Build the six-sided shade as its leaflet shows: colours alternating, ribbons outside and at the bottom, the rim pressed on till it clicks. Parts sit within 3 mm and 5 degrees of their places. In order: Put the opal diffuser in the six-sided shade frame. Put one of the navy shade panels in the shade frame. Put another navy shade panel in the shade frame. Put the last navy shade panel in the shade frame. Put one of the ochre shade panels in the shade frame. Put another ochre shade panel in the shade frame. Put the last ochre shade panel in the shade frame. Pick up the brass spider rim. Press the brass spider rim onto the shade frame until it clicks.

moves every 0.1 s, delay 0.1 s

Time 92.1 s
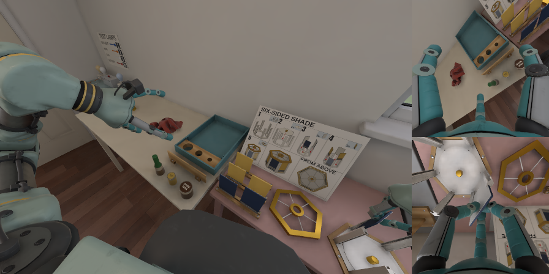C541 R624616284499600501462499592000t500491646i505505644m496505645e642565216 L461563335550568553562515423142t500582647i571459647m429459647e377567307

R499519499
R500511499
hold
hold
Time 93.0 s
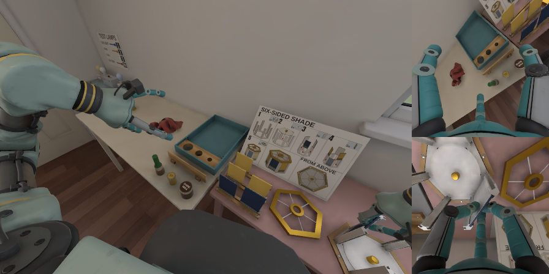C541 R624625284499600501462499592000t500491646i505505644m495505646e642568215 L461563335550568553562515423142t500582647i571459647m429459647e377567307

Rt500498500i501501500m498501500
Rt500498499i502501499m498501499
Rt500497499i503501499m497501499
Rt500489500i509504501m490505500
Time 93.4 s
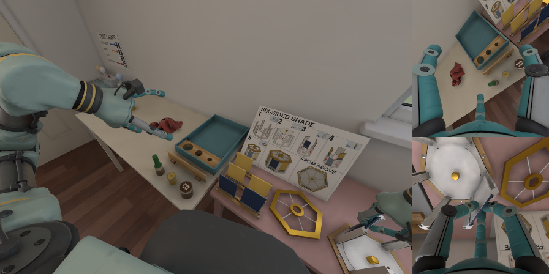C541 R624624284499600501462499592007t500487646i508507644m492507646e642568215 L461563335550568553562515423142t500582647i571459647m429459647e377567307

Ri510504502m489505501
Rt500494501
Ri505502501m496501501
R500497500t500496500i506503500m495502500
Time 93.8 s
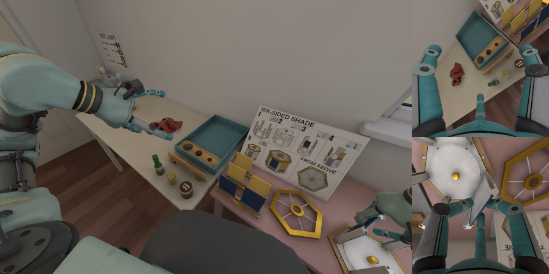C541 R624619286499600501461499592027t500478647i517511646m482511647e643563217 L460558337550568554562515423142t500582647i571459647m429459647e377562308

R500490500
R499479500
R497465500500499500500
R492456501500495500500
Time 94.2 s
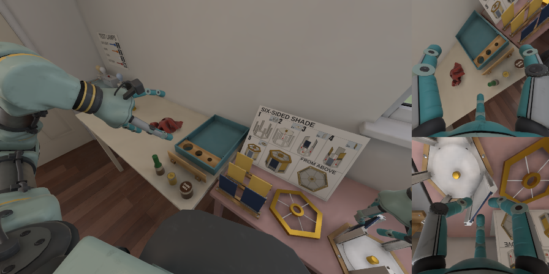C541 R624619284499600501462499592035t500474646i522513646m478513646e642566216 L461563335550568553562515423142t500582647i571459647m429459647e377567307

R478458505500484500500
R463466510499473500500
R450479514499463500500e497491541
R443489516499458501500
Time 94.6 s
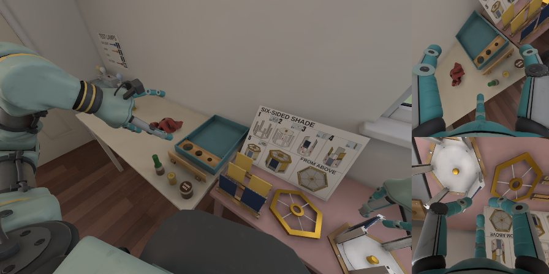C541 R615603289499600500441499581036t500474646i522513646m478513646e643558225 L460558337550568554562515423142t500582647i571459647m429459647e377562308

R440495516499455501500
R439498516499454501500
R439498517499454501500
R438499517499454502500
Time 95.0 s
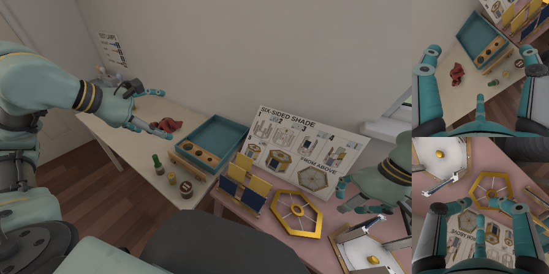C541 R596607292499600499410500544036t500474646i522513646m478513646e639561239 L461562335550568553562515423142t500582647i571459647m429459647e377567307

R438499517500454502500
R438499517500454503500
R438499517500454503500
R439499517500455503500
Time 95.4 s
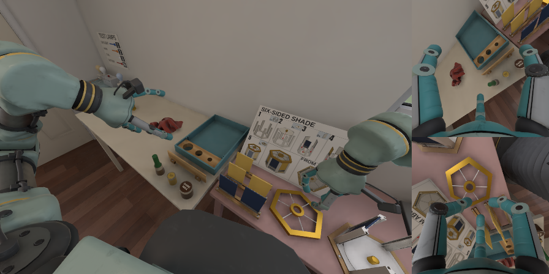C541 R580607297498600497400498502036t500474646i522513646m478513646e635561252 L461563335550568553562515423142t500582647i571459647m429459647e377567307

R439499517500455503500
R439498517500455503500
R440499516501455503500
R443501515501457503500
